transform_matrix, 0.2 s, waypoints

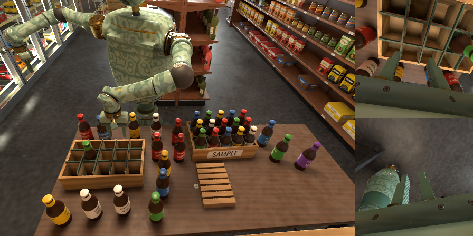R 264 -665 261, -1 1 -100, -35 -94 0, 20. L 446 133 234, 0 -1 -100, 46 -89 1, 52. Base. Camera 906 602 898, -70 -27 -66, -42 91 6
right matrix: 0.936 -0.351 -0.010 0.264 -0.351 -0.936 0.007 -0.665 -0.011 -0.003 -1.000 0.261; gripper: 0.020
left matrix: 0.886 0.464 0.001 0.446 0.464 -0.886 -0.006 0.133 -0.002 0.006 -1.000 0.234; gripper: 0.052
base: 0.000 0.000 0.000

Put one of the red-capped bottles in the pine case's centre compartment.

right matrix: 0.937 -0.349 -0.007 0.265 -0.349 -0.937 -0.001 -0.665 -0.006 0.004 -1.000 0.261
left matrix: 0.965 0.262 -0.006 0.383 0.262 -0.965 0.002 0.210 -0.005 -0.004 -1.000 0.229
base: -0.001 0.000 -0.001
